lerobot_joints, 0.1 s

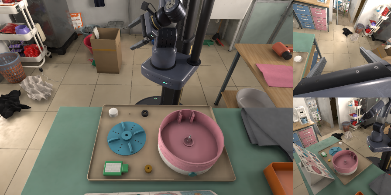R joints -35 -14 124 -52 89 -98, 282 -60 263, 29 -75 -59, -68 -59 43, 110. Torso joints 497. Base. Camera 890 418 652, -59 -38 -71, -56 83 2
{"j1.pos": -34.7, "j2.pos": -13.7, "j3.pos": 123.7, "j4.pos": -51.7, "j5.pos": 88.7, "j6.pos": -97.6, "grip.pos": 100, "t1.pos": 497.0, "forward.pos": 0.0, "left.pos": 0.0, "turn_left.pos": 0.0}

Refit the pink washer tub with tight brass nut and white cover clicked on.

{"j1.pos": -35.0, "j2.pos": -13.7, "j3.pos": 123.8, "j4.pos": -51.6, "j5.pos": 88.9, "j6.pos": -97.4, "grip.pos": 100, "t1.pos": 497.0, "forward.pos": 35.8, "left.pos": -18.2, "turn_left.pos": 0.0}
